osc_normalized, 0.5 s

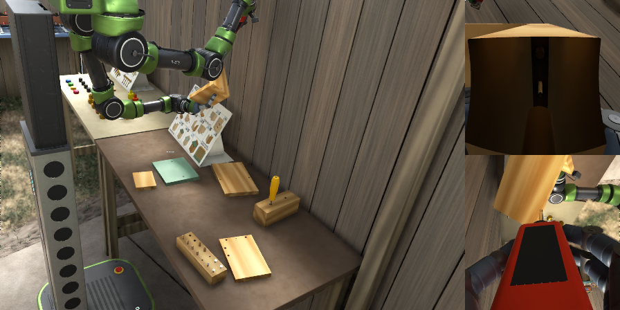R 655 67 1482, -19 47 -86, -95 -29 5, 35, tips 0 -27 144, 12 25 145, -12 25 146. L 608 91 1196, 49 -59 64, -22 -80 -56, 11, tips 0 12 144, 12 -17 147, -12 -15 146. Base. Camera -261 -1284 1781, 52 70 -48, 83 -54 11

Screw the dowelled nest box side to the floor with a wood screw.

[-0.007, -0.096, 0.076, 0.044, -0.045, -0.005, 0.68, 0.000, 0.000, 0.000, 0.000, 0.000, 0.000, 0.000, 0.000, 0.000, -0.075, -0.708, -0.165, 0.297, 0.569, -0.104, 1.00, 0.000, 0.000, 0.000, 0.000, 0.000, 0.000, 0.000, 0.000, 0.000, 0.000, 0.000, 0.000]
